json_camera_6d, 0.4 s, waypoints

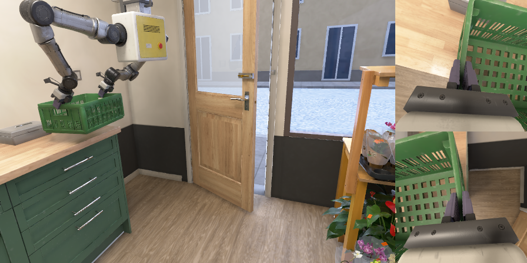R -665 -258 1687, -59 71 39, 25 -30 92, 10. L -763 -144 1327, -59 71 39, 25 -30 92, 10. Base. Camera 1364, -4 -95 -30
{"right": {"position": [-0.665, -0.258, 1.687], "rotation": [-0.767, -0.642, 0.005, 0.255, -0.298, 0.920], "gripper": 0.010}, "left": {"position": [-0.763, -0.144, 1.327], "rotation": [-0.768, -0.641, 0.007, 0.254, -0.295, 0.921], "gripper": 0.010}, "base": [0.000, 0.000, 0.000]}

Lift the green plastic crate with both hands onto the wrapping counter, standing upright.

{"right": {"position": [-0.737, -0.247, 1.673], "rotation": [-0.745, -0.663, 0.069, 0.340, -0.290, 0.895], "gripper": 0.000}, "left": {"position": [-0.870, -0.134, 1.324], "rotation": [-0.748, -0.660, 0.071, 0.340, -0.290, 0.895], "gripper": 0.000}, "base": [0.000, 0.000, 0.000]}
